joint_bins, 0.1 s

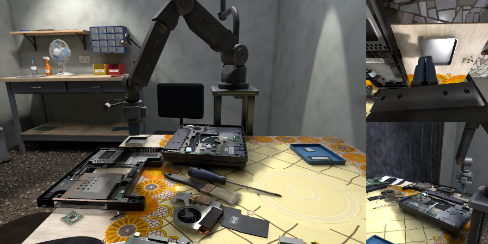R joints -38 52 99 0 29 28, 387 236 775, 0 0 -100, 17 -99 0, 3. Camera 124 1058 1032, 9 -96 -25, -100 -9 -2

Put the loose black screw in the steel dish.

130 127 130 128 127 126 11
